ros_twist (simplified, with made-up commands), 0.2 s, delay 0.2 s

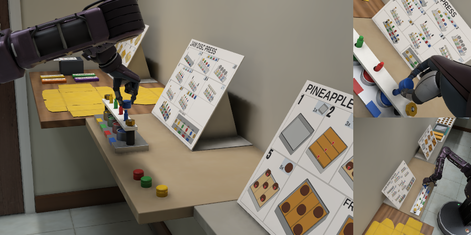R 494 -155 129, 0 -1 -100, 96 -27 0, 10, tips 16 24 104, 17 56 105, 6 38 53, -8 35 47, -18 35 43. Base. Camera -423 -1148 463, 72 63 -27, 66 -75 1

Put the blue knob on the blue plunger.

twist: {linear: {x: -0.006, y: -0.006, z: -0.011}, angular: {x: 0.00, y: 0.00, z: 0.00}}
gripper: {position: 0.000}
thumb: {thumb_x: 0.000, thumb_y: 0.000, thumb_z: 0.000}
index: {index_x: 0.000, index_y: 0.000, index_z: 0.000}
middle: {middle_x: 0.000, middle_y: 0.000, middle_z: 0.000}
ring: {ring_x: 0.000, ring_y: 0.000, ring_z: 0.000}
little: {little_x: 0.000, little_y: 0.000, little_z: 0.000}
cmd_vel: {linear: {x: 0.000, y: 0.000}, angular: {z: 0.00}}
